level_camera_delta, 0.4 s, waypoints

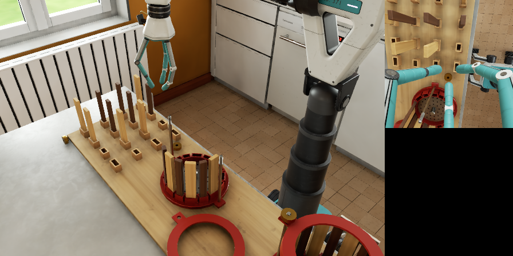R -106 531 877, -7 100 -5, 97 8 23, 28, tips 0 -21 200, 18 10 199, -18 10 199. Base. Camera 1635, -1 62 78, 100 2 0

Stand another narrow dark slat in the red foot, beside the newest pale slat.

R457531581502461503501t500500500i500500500m500500500
